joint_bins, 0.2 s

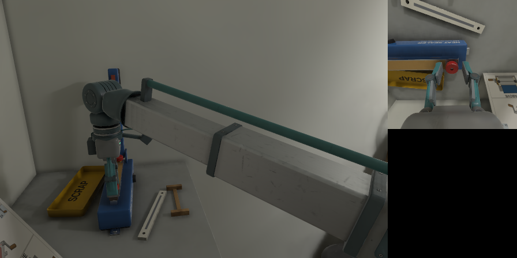R joints 45 101 204 194 0 -101 134, 650 -592 110, 0 0 -100, -3 100 0, 44. Torso joints 485. Base. Camera 556 68 458, -17 -94 -30, -98 18 -1

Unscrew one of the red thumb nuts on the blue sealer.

128 128 128 128 128 128 128 42 128 128 128 128
